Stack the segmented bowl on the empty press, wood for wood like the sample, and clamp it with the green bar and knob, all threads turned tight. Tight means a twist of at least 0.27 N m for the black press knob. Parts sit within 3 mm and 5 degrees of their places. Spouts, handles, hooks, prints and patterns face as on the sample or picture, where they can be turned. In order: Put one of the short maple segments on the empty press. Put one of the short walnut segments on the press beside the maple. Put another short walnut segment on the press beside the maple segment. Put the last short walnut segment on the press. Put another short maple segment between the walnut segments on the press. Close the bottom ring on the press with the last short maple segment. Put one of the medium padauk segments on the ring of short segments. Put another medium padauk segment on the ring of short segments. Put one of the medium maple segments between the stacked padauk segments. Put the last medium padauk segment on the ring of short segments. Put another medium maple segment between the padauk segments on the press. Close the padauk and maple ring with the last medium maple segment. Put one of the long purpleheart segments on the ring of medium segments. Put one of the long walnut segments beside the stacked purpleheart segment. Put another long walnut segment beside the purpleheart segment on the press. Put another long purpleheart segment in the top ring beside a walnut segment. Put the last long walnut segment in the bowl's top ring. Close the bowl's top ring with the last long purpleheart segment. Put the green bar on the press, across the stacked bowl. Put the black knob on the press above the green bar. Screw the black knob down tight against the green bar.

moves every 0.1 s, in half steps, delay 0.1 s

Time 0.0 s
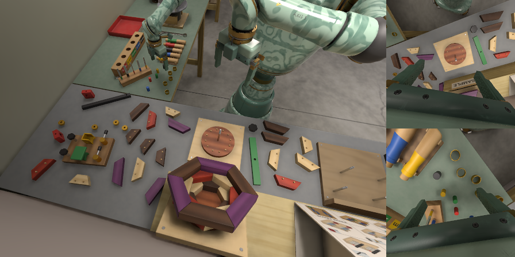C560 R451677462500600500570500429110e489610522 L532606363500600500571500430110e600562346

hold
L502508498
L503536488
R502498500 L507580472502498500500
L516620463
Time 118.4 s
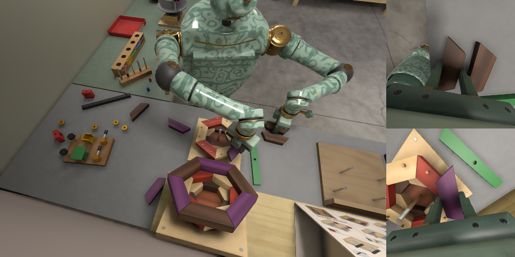C560 R544671329501600499572499431036e481605363 L601693366500600500462500408036e660643406

R494528506
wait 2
R496514506500498502513 L498490500
R496502506 L498476500
R496494502500500502500 L494452498500504500500
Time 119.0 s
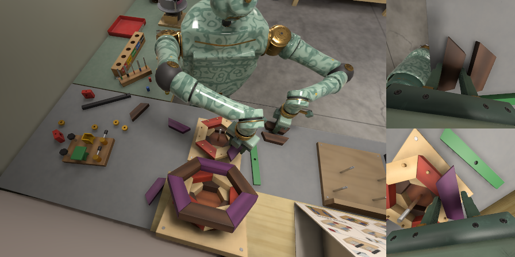C560 R544672329500600500573500432049e481605363 L601692366500600500462500408036e660643405

R498484502 L488434499500508500500
R498478502500498500500 L476428497500516500500
R490470500500490500500 L462430490500522500500
R468460501500474500500 L449438488500528500500
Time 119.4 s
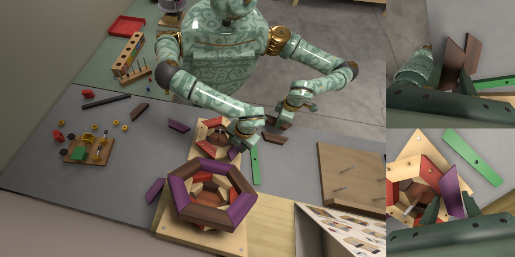C560 R543668329500600500574500432049e480604363 L597679365500600500454500411036e659637401

R448456506500456500506 L439448485500532500500
R429462511500442500500 L433458485500534500500
R419474516500436500500 L429466483500534500500
R415486522500434500500 L429472483500534500500e439492443
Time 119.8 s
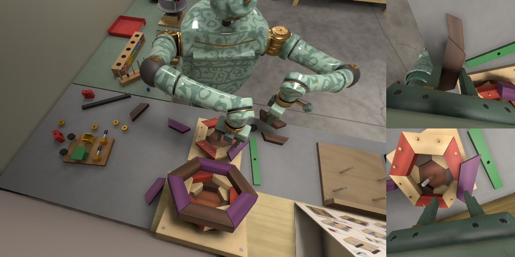C560 R531660331500600499592500462055e469601364 L584668361500600500434500425036e650630389

R413492528502434500500 L427476483500534500500
R410498532502434500500 L425480483498534500500
R410500534502434500500 L427484483498536500500
R410502536500434500500 L431488483500534502500
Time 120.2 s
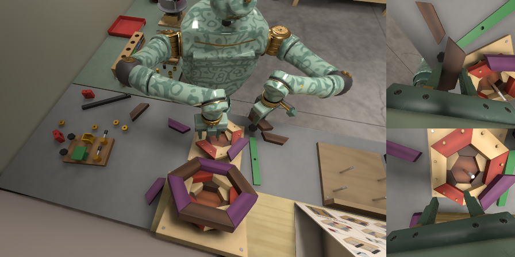C560 R512659337501600499599499510055e449604366 L568663357501600500417501444036e636628377

R412504538500436502500 L437492485500530502500
R412506542502436502500 L449498488498526502500
R412508544502436502500 L458502490498522500500e463500484
R412510544502436502500 L472504495500518500500e476498491
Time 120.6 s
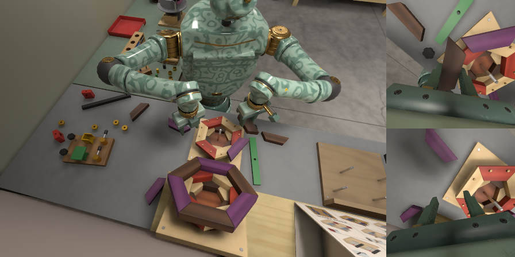C560 R493660345501600499583500555055e430610374 L555662353500600500407500464036e623628370

R414512544502436502500 L484506497500512500500
R414512548502436500500 L494506500
R414512550502436500500 L498504500
R414514550502436502500
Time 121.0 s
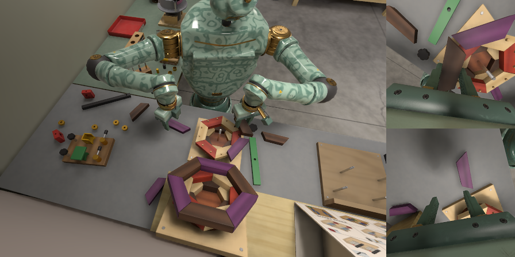C560 R475663355501600500548500588055e413618387 L552664352500600500404500471036e619628369

R416516552500436502500
R417516554500436502500
R417516554502436502500 L500498502
R419518556502436502500
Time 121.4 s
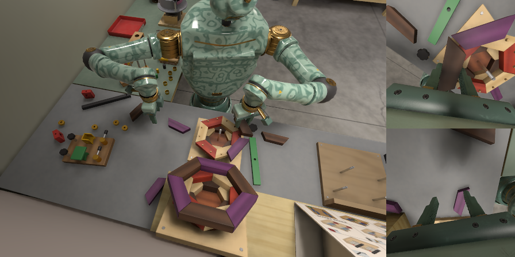C560 R457666366500600499503501600055e401624406 L552664352500600500404500471036e619629369

R421520558502436500500 L500498502500502500500
R425520559502436500500
R429522559502436502500
R437524555500440502500e497512604
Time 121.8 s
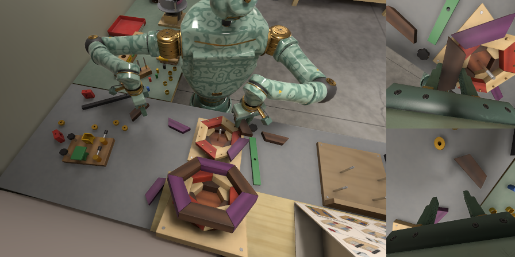C560 R440670378501600500456501590055e394627430 L552664353500600500404500472036e619629369

R448524552500444500500
R460524544502452500500
R470526537502462502500
R483524523500474502500
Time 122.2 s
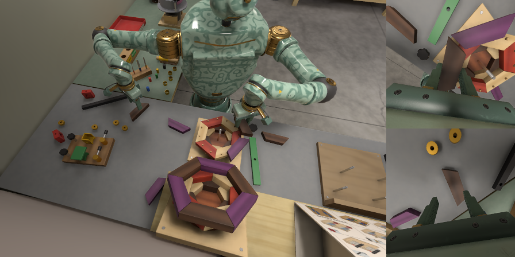C560 R430676388501600500425500567055e395629450 L552664353500600500404500472036e619629369

R493520514500484500500
R498514508500492500500 L500500500
R498506502500496500500
hold
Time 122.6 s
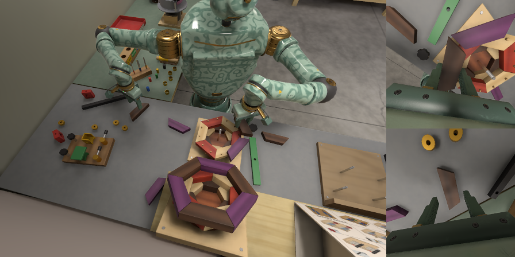C560 R428680391500600500418500558055e396631456 L552664352500600500404500472036e619629369

R500500500
hold
hold
R500510502 L500510500502498500500
R502524502e502510498 L498522500504498498500
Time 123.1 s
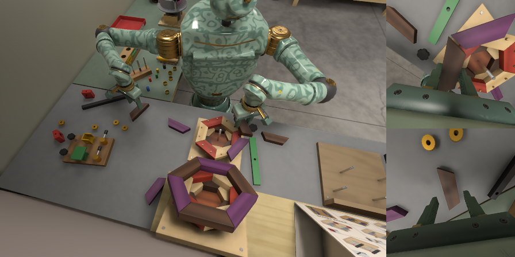C560 R428681391500600500418500558055e396631456 L552664352500600500404500471036e619629369

R502536502e502514500 L496526498
R500540502500502500500 L496522498
R500536502 L498516500
R502530502 L498510502
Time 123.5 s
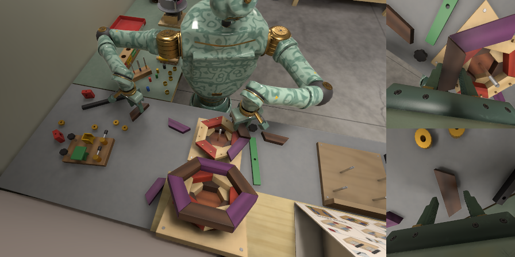C560 R428689391500600500419500558055e396633456 L551669352501600502404502471036e618632369

R502522500 L498508502
R500512500500500500460 L500508500
R500504502500500500460 L500510500
R500500500498500500460 L498512500
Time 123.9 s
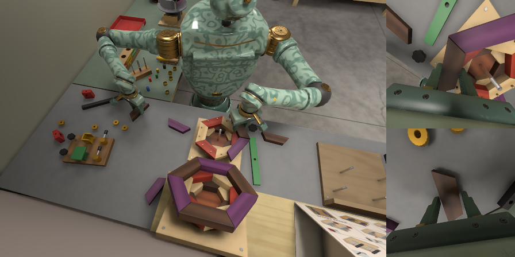C560 R428693391500600500419500558037e396633456 L551671352501600502404501471036e617634369

R500500500498500500490 L498518500
R500500500500500500490 L498522500
R500500500500500500490 L498522500
L496522500
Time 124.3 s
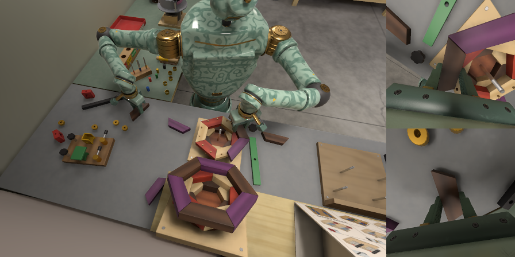C560 R428693391500600500419500558036e396633456 L551673352501600501404501471036e617636369

L496524500
L496528498
hold
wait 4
R498502492
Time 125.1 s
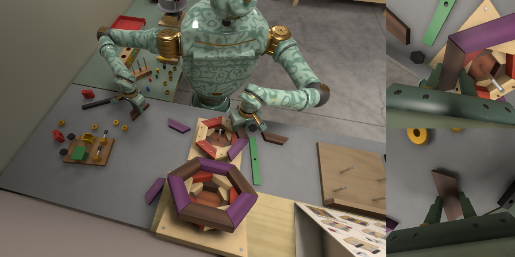C560 R428693392500600499419500558036e396633456 L551673352500600501404501471036e617636369

hold
hold
hold
R498486496 L496514500502500498513
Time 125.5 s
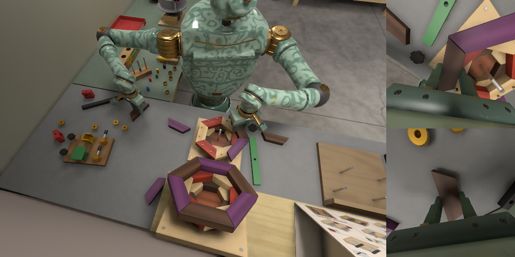C560 R428693391500600500419500559036e396633455 L550673352500600501404500471036e617636369

R502466494 L496502500
R513438489500506500500e497492478 L498496500
R527412483500512500500e492482456 L502488502
R548408466500520500500e488474419 L502484502
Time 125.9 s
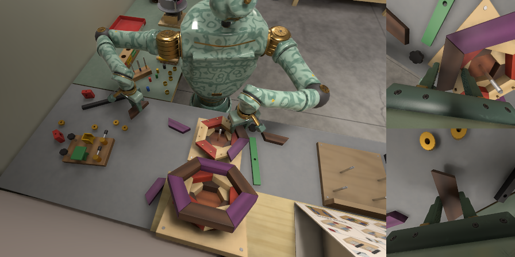C560 R430683389500600499421501561036e396632454 L550673352501600502404502471049e617635368

R568420449502528500500e489474381 L502476500500498500500
R585438436502534500500 L510458502500492500500
R595454430500534500500 L524446509500486500500
R601466429500534498500 L543448518500476500500e541454516
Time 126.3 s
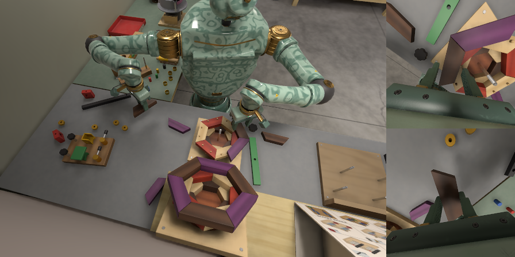C560 R445667378499600500435499576036e394627431 L551666352501600502406502467049e618630369

R603472429498534498500 L557460523500468500500e557464525
R603480427498536500500 L567474525500466500500e567472533
R604486425498534500500 L573484529500466500500e574478541
R604490425498534498500 L577492530500464500500e576488548
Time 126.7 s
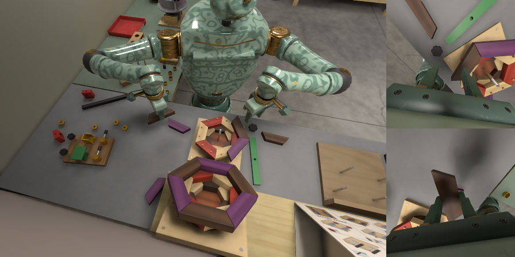C560 R466661362499600501457499590036e404622400 L564658357500600501416501446049e629622374

R603492427498534498500 L577500530500464500500
R603494427498534498500 L575504529500466500500
R604498425498534500500 L573508529500466500500
R604500425498534500500 L569508527500468500500
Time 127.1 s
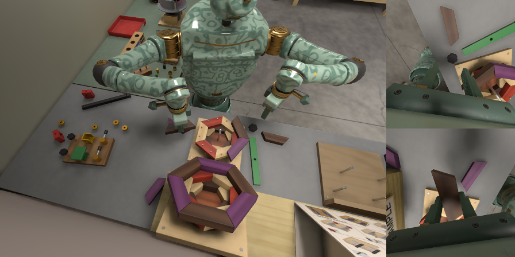C560 R489660346500600501480499598036e422617378 L580658363500600500433500426049e645620385

R601502427498534498500 L561510523500472498500
R593504430498532498500 L551512520500474498500
R585506436498530500500 L539512516500478500500
R573508445498528500500 L528510511500484500500
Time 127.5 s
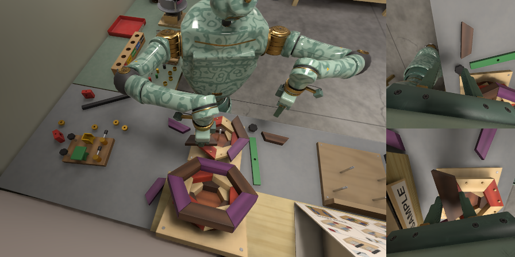C560 R509660331500600501505499600036e444614365 L593660368500600500450500414049e656621397

R558510457498524500500 L516510507500490500500
R539510470498518500500 L506508504
R525510479496512500500
R511508488498508500500
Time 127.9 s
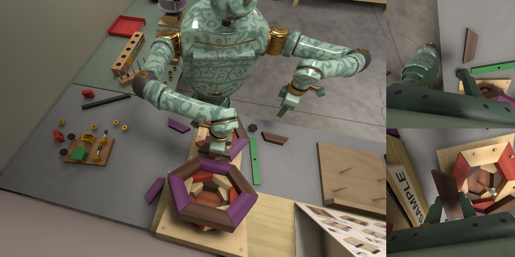C560 R521662322499600501520499598036e460613361 L596662369499600500455499411049e659622401

R504504496
R500502500
hold
hold
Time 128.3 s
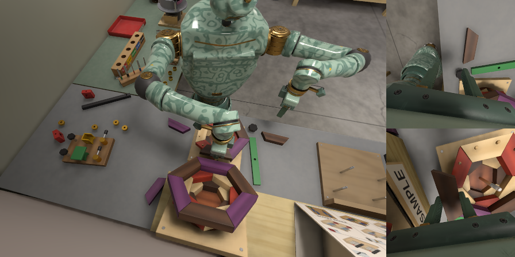C560 R522663321500600500523500597036e462614361 L596662369500600500455500411049e659622401

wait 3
R500496504
R500496506
R500498504 L500500502500498500500
hold
hold
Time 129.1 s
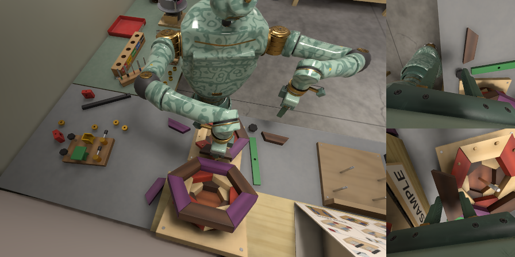C560 R522662322500600500523500597036e462614361 L596662369500600500455500410049e659622401

R502508502498502500500
R502518502 L500498500
R502522502
R502518502
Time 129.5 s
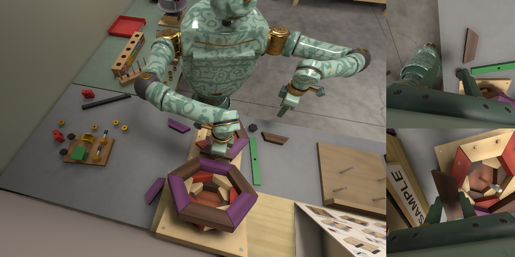C560 R522664322500600500523500597036e462615361 L596663369500600500456500410049e659622401

R500514504
R500512504
R500510504
R500508502
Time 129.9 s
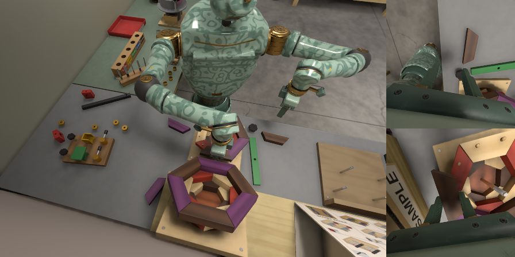C560 R522668322500600499524501597036e461617360 L596662369500600500456500410049e659622401

R500508502
R500510502
R500516504
R502520504
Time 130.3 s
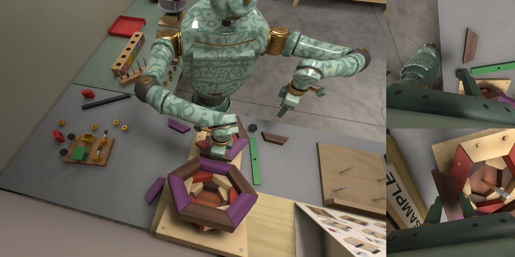C560 R522670322500600499524501597036e461618360 L596662369500600500456500410049e659622401

R502520506
R502520506502500500500
R502524506
R502526506
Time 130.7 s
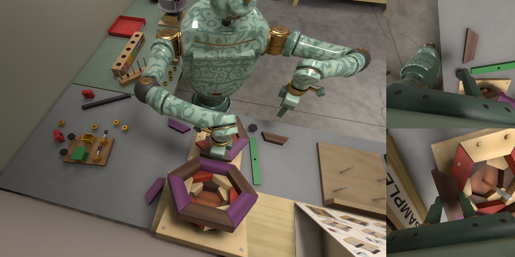C560 R522671322500600499524501597036e461619360 L596662369500600500456500410049e659622401

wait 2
R502514506502500500513
R502502506
R500494504
R498484502
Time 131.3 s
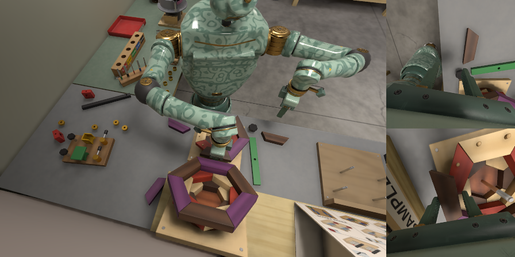C560 R523672323500600500524500597049e461620360 L596663369500600500456500410049e659622401

R498478504
R492470510500502500500
R468458533500506502500
R441450559500510500506
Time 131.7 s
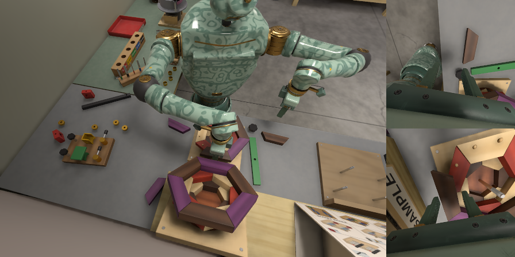C560 R522667324500600500524500597049e460617361 L596662369500600500456500410049e659622401

R422454579500512500500
R412462590500514500500
R410474594502514500500e395478555
R408486596502514502500e397492561
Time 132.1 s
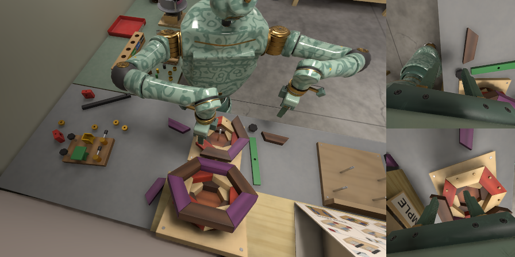C560 R507658339500600499533501595055e441608368 L596662369499600500456500410049e659622401

R408504594502516502500
R412524590502514500500
R428552575504512500500
R447572556504510502500
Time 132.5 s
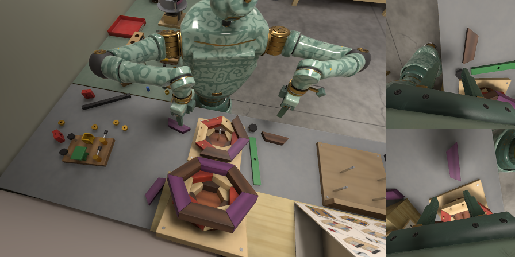C560 R488659359501600498542501591055e419609383 L596662369499600500456500410049e659622401

R470578535502506502500
R485570517
R494552508502502500500
R498534504
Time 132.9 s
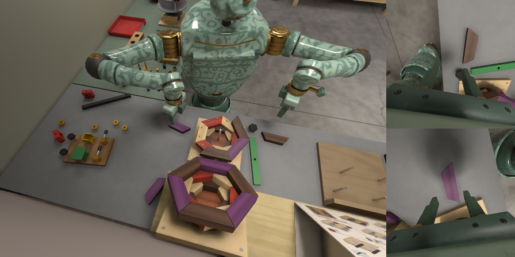C560 R480675367500600500547500588055e412618388 L596662369499600500456500410049e659622401

R500518502
R500508502
hold
R500500500
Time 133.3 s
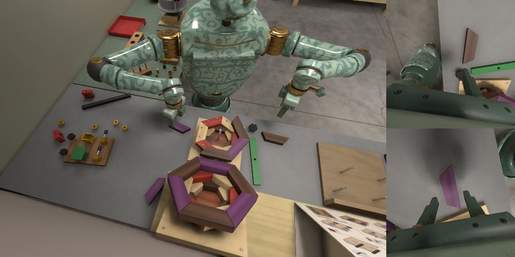C560 R480680367500600500547500588055e411621388 L596662369500600500456500410049e659622401

hold
hold
L500498494500498500500
L501498484500496500500
L502518466500490500500
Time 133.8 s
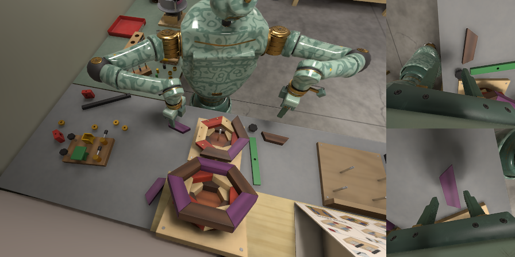C560 R480680367500600500547500588055e411621388 L596662368500600500457500410049e659622401

L502540452500486500506
L502554448500486500500
L500556450500488500500
L500550458498490500500
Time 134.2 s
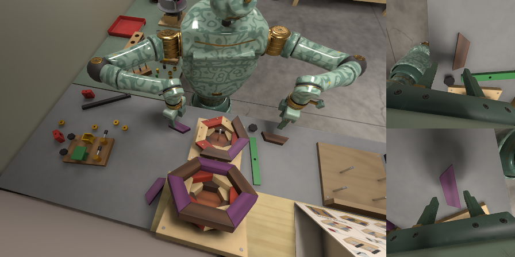C560 R480680367500600500547500588055e411621388 L596671358500600501465500406055e656626397

L501544468498490500500
L501532478
L501522488500496500500
L500512496
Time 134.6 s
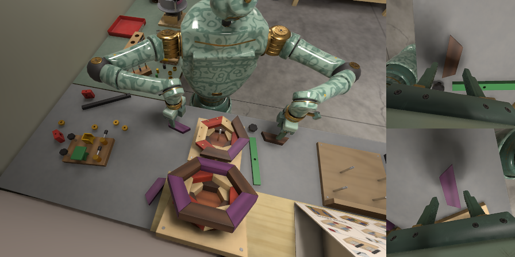C560 R480680367500600500547500588055e411621388 L596680352500600500470500404055e654632394

L500504500
L500500500
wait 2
R500512500
R500524500
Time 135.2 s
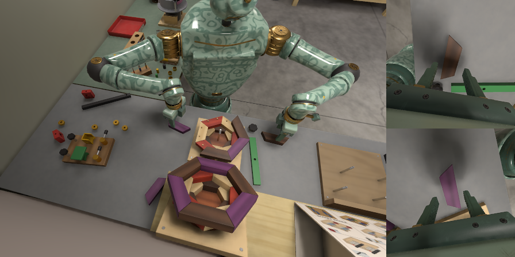C560 R480680367500600500547500588055e411621388 L596681351500600500471500404055e654633394

R500534502
R500538502498502500500
R500538502
R500532502
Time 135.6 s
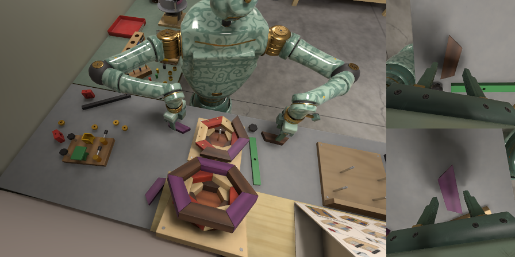C560 R480687367500600500548500588055e411625388 L596681351500600500471500404055e654633394

R500520500
R502512500500500500460
R500504502500500500460
R500500502500500500460
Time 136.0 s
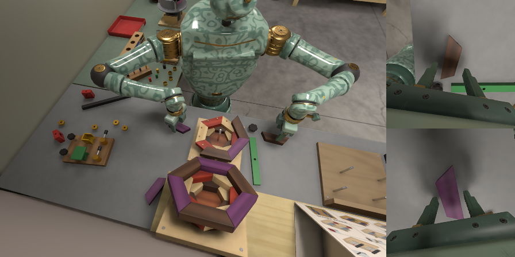C560 R480692367500600500548500588044e412628387 L596681351500600500471500404055e654633394

R500500500500500500490
R500496500500500500490
R500484502500500500490
R502466504
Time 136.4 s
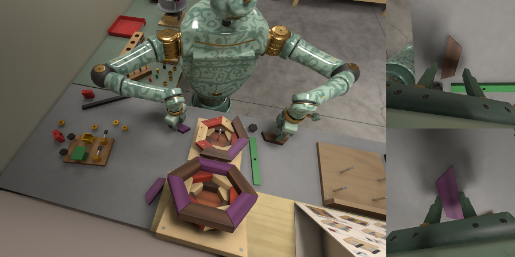C560 R480692367500600500548500588036e412628387 L596681351500600500471500404055e654633394

R506436508500498500500
R515410517500496500500
R535400530500494500500
R556402537500490500500
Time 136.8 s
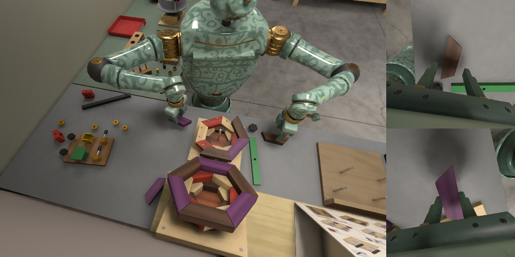C560 R482677370500600499547501588036e412621388 L596681351500600500471500404055e654633394

R582420538502486500500
R603440533502486500500
R617462519502484500500
R622478508502484498500
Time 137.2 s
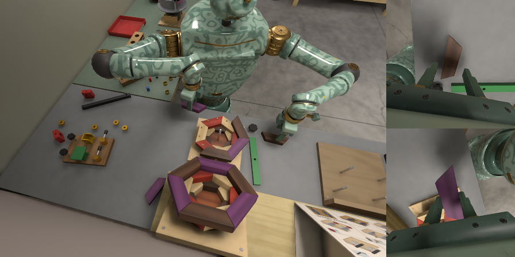C560 R501661377499600500538501592036e426606378 L596681351500600500471500404055e654633394

R617492491500484498500
R605500481500486498500
R587506472500488498500
R565508469498490498500
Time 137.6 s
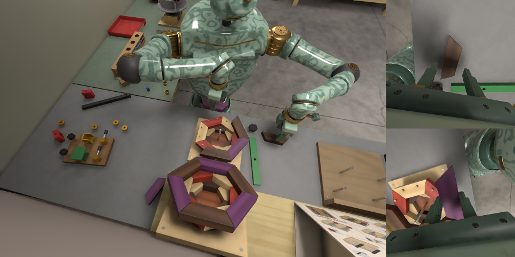C560 R524660374499600501528500596036e451601367 L596681351500600500471500404055e654633394

R541510472498492498500
R525512479
R513510487500498498500
hold
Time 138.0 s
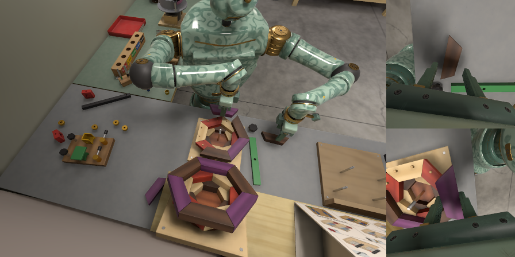C560 R533662368500600500523500597036e461604364 L596681351500600500471500404055e654633394

hold
R500500502
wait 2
R502510500 L500512500
R502520500498500498500 L500524500498498500500
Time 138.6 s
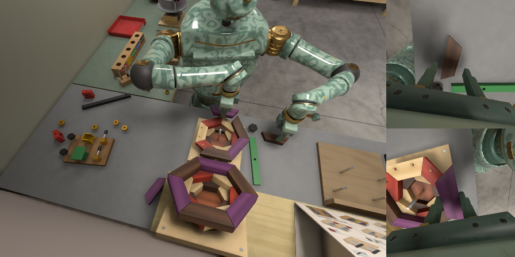C560 R533663368500600500523500597036e461605363 L596681351500600500471500404055e654633394

R500522500 L500536500
R498520498 L500540500
R500516498 L500538500
R500510498 L500532500
